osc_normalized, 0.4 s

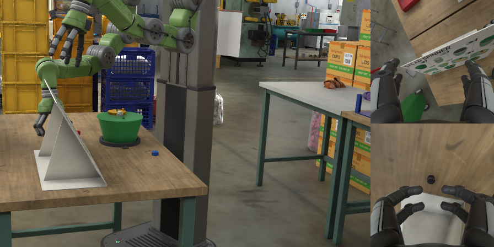R 532 -9 40, 2 21 -98, -100 9 0, 32, tips 19 -24 130, 18 24 130, -18 24 131, -18 -24 131. L 630 247 371, 34 3 -94, -72 -63 -28, 126, tips 18 74 147, 18 -74 147, -18 -74 147, -18 74 147. Base. Camera 1468 1708 572, -66 -71 -23, -74 67 5

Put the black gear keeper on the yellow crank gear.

[0.002, 0.011, -0.195, -0.002, 0.018, -0.001, 0.61, 0.000, 0.007, 0.000, 0.000, -0.017, -0.003, 0.000, -0.013, -0.006, 0.000, 0.020, -0.003, 0.000, 0.000, 0.000, 0.000, 0.000, 0.000, -1.00, 0.000, 0.000, 0.000, 0.000, 0.000, 0.000, 0.000, 0.000, 0.000, 0.000, 0.000, 0.000, 0.000, 0.000, 0.000]
